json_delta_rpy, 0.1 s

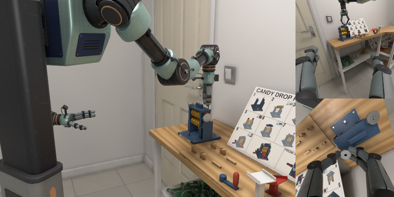R 615 -325 1040, 0 0 -100, 92 40 0, 18, tips 0 -18 144, 12 16 145, -12 18 146. L 373 226 931, 44 -90 -2, -88 -43 -19, 126, tips 0 75 145, 12 -74 147, -12 -74 147. Base. Camera -523 -693 1339, 83 51 -23, 52 -85 -2

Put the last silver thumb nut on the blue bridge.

{"right": {"position": {"x": -0.3, "y": -0.4, "z": -1.2}, "grip": 0.02}}
